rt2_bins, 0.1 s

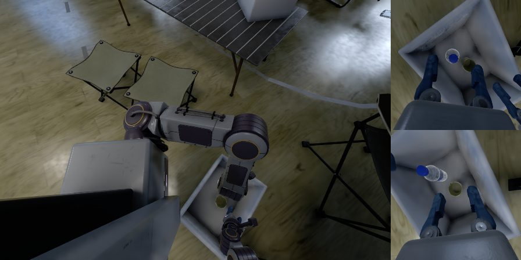R 333 -94 341, 38 25 -89, 55 -83 0, 40. L 352 45 368, 39 1 -92, 0 -100 -1, 60. Base. Camera 164 56 1061, 3 36 -93, 100 -7 0

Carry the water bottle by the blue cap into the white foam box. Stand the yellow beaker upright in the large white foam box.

1 128 128 128 128 128 128 113 128 128 128 128 128 128 43 128 128 128
